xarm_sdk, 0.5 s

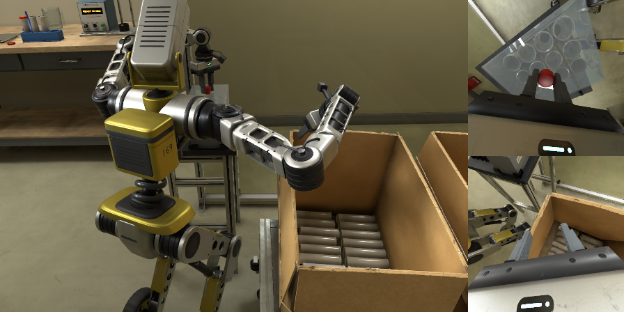R 266 -391 913, 34 55 -76, 85 -53 0, 58. L 424 77 936, 0 0 -100, -94 34 0, 29. Base. Camera -796 -694 1483, 75 41 -51, 46 -89 -4
right.set_servo_cartesian([266.4, -391.3, 913.5, -179.8, -40.5, 57.6])
right.set_gripper_position(450)
left.set_servo_cartesian([424.4, 76.7, 935.7, -179.9, -0.2, -109.9])
left.set_gripper_position(223)
base.move(0.0, 0.0, 0.0)

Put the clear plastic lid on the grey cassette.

right.set_servo_cartesian([266.2, -391.3, 913.7, -179.8, -40.4, 57.6])
left.set_servo_cartesian([424.0, 77.6, 897.5, -179.9, -0.2, -109.9])
left.set_gripper_position(142)
